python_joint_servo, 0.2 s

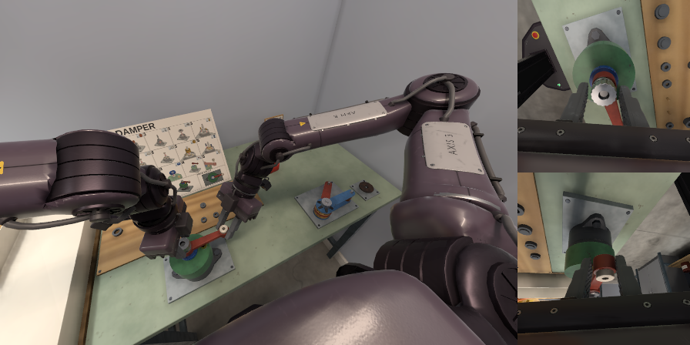R joints 112 52 -117 124 -42 29 59, 357 -46 124, -22 58 -79, -93 -36 0, 29. L joints 126 25 -109 126 -68 25 80, 351 58 156, 0 0 -100, 94 -35 0, 39. Torso joints 727. Base. Camera 127 -36 571, 62 -30 -73, -44 -90 0
right.servo_j([1.955, 0.900, -2.045, 2.165, -0.741, 0.501, 1.034])
right.gripper.move(0.029)
left.servo_j([2.207, 0.441, -1.903, 2.196, -1.195, 0.432, 1.388])
left.gripper.move(0.039)
torso.move(0.727)
base.move(0.000, 0.000, 0.000)

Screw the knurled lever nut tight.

right.servo_j([1.953, 0.899, -2.046, 2.164, -0.740, 0.500, 1.032])
left.servo_j([2.173, 0.448, -1.871, 2.190, -1.232, 0.420, 1.867])
